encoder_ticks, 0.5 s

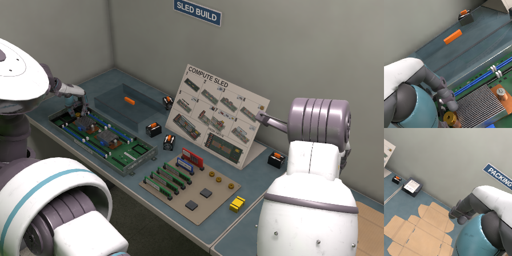R joints 3 81 62 119 90 -103 21, 429 -545 531, 0 0 -100, 100 0 0, 119, tips 21 -14 152, 30 130 154, 6 130 155. L joints 109 88 -117 101 69 -32 25, 599 609 59, 0 0 -100, -100 0 0, 2, tips 8 -43 153, 36 -76 155, 9 -55 87. Torso joints 527. Base. Camera -206 -756 1133, 60 52 -60, 67 -75 2
2077,2968,2756,3401,3076,875,2290,119,21,-14,152,30,130,154,6,130,155,3290,3055,716,3198,2838,1687,2327,2,8,-43,153,36,-76,155,9,-55,87,527,0,0,2048

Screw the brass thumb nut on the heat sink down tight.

2077,2968,2756,3402,3076,875,2290,119,21,-14,152,30,130,154,6,130,155,3290,3055,716,3199,2838,1687,2328,0,22,-50,150,25,-67,151,9,-55,87,527,0,0,2048
